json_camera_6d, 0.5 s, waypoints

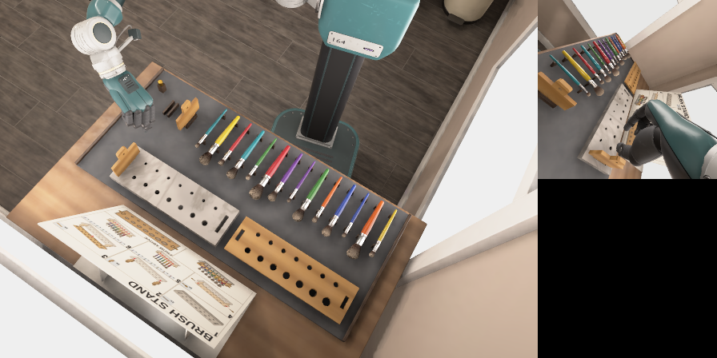R -317 -135 1031, -20 64 74, 83 51 -22, 12, tips 15 27 125, 16 66 125, 6 43 74, -10 40 66, -21 39 59. Base. Camera 1083, 6 -38 -92
{"arm": {"position": [-0.317, -0.135, 1.031], "rotation": [0.521, -0.574, 0.632, 0.831, 0.512, -0.220], "gripper": 0.012, "thumb": [0.015, 0.027, 0.125], "index": [0.016, 0.066, 0.125], "middle": [0.006, 0.043, 0.074], "ring": [-0.010, 0.040, 0.066], "little": [-0.021, 0.039, 0.059]}, "base": [0.000, 0.000, 0.000]}

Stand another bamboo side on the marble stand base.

{"arm": {"position": [-0.222, -0.214, 1.092], "rotation": [0.533, -0.565, 0.630, 0.825, 0.513, -0.238], "gripper": 0.012, "thumb": [0.015, 0.027, 0.125], "index": [0.015, 0.067, 0.126], "middle": [0.006, 0.043, 0.074], "ring": [-0.010, 0.040, 0.066], "little": [-0.021, 0.039, 0.059]}, "base": [0.000, 0.000, 0.000]}
